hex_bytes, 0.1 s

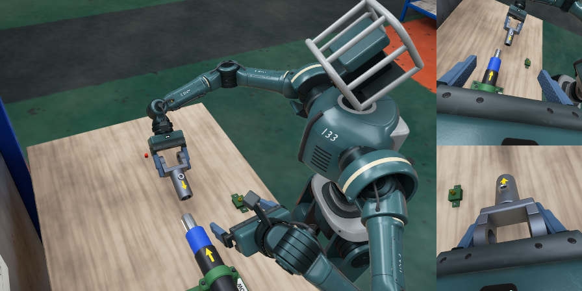R -123 914 930, 31 65 -70, -88 -8 -46, 83. L 59 663 538, -38 52 76, 87 -7 49, 110. Base. Camera 1021, 1 66 75, 100 -2 0

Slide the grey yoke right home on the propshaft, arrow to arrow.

80886B8818058C9843552800800800800800800000800800800
